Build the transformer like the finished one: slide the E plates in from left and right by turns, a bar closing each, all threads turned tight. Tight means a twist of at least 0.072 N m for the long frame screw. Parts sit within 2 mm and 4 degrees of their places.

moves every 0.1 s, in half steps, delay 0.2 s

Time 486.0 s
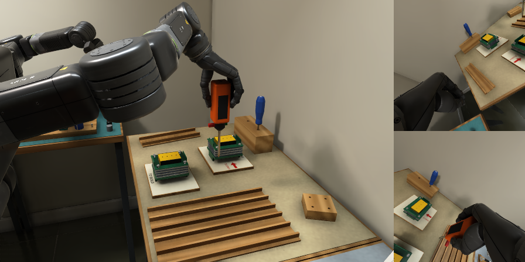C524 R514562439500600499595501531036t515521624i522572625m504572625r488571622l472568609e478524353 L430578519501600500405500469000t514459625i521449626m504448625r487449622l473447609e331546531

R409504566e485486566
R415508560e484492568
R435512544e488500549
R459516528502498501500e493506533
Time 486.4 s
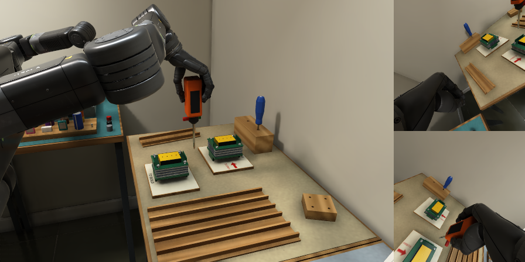C524 R496563453500600500595500532036t516521624i522572625m504572625r488571622l472568609e476522365 L429579519500600500405500469000t514459625i521449626m504448625r487449622l473447609e331546531

R481516512e497504517
R492506502e499502506
hold
hold
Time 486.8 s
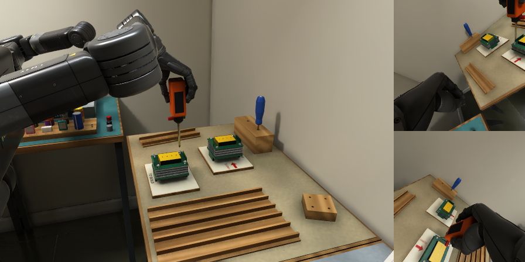C524 R486567460500600500595500532036t516521624i522572625m504572625r488571622l472568609e474522372 L429579519501600500405500469000t514459625i521449626m504448625r487449622l473447609e331546531

hold
R499496497 L498498499
hold
hold
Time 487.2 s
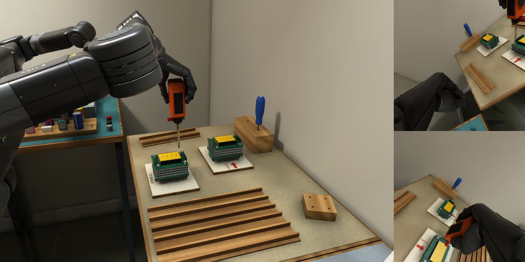C524 R486567460500600500595500532036t516521624i522572625m504572625r488571622l472568609e474522372 L429578519501600500405500469000t514459625i521449626m504448625r487449622l473447609e331546531

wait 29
R487496506496502500500
R478498512492504502500
R478498512492504502500
R488496504
